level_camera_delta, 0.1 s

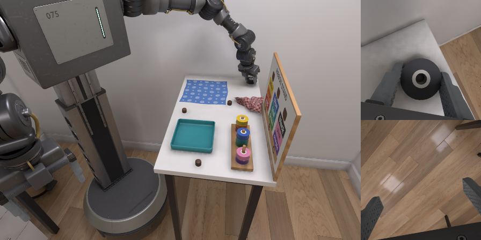R -297 403 258, 0 100 0, 68 0 73, 110. L 382 646 1139, 34 89 29, 66 0 -75, 49. Base. Camera 1451, -4 63 77, 100 6 0

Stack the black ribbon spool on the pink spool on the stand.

R500500500500500500500 L499474496500500500494 B500500500
